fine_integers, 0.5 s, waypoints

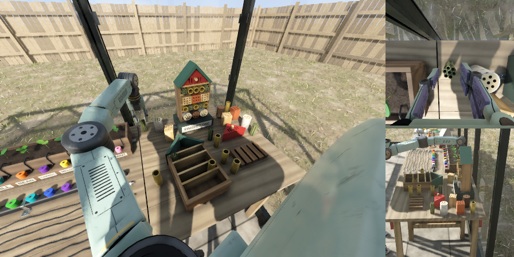R 917 -175 101, 14 -4 -99, -26 -97 0, 47. Base. Camera 224 -50 562, 61 -45 -65, -59 -80 0
91716,-17508,10141,30895,-4020,2228,4711,0,0,0

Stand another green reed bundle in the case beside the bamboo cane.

91781,-17496,8946,30857,-4173,2212,2711,23,12,1
